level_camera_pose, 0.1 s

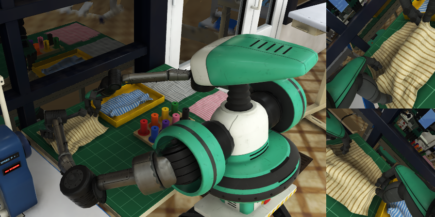R -249 904 1255, 0 100 1, -83 -1 55, 0, tips 15 41 123, 23 54 125, 6 53 124, -10 43 56, -22 42 51. L -375 949 1121, 0 100 0, 51 0 -86, 77, tips 15 -1 125, 23 -92 125, 6 -94 125, -10 -41 62, -21 -39 56. Base. Camera 1764, 2 57 82, 100 -4 0
R438726564500600501417499555000t500500500i500500500m500500500r500500500l500500500 L406737530500600500551500414077t500500500i500500500m500500500r500500500l500500500 B500500500

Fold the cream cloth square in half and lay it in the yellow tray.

R438726564499600501417499555000t502517493i498491497m499492496r499500501 L406737530500600501551500414069t500494500i500504500m500504500r500499500l500500499
